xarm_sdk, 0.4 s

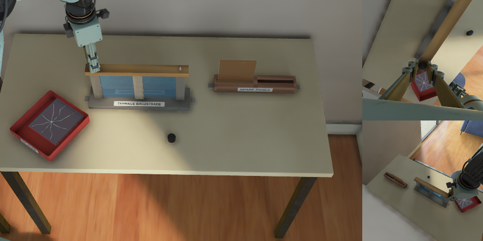R 762 -218 224, 0 0 -100, -91 -42 0, 29. Camera -313 -532 1614, 52 0 -85, 2 -100 1
arm.set_servo_cartesian([761.9, -218.0, 223.7, 179.8, 0.0, -65.4])
arm.set_gripper_position(139)

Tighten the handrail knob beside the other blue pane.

arm.set_servo_cartesian([762.1, -217.9, 223.8, 179.8, 0.0, -103.3])
arm.set_gripper_position(112)
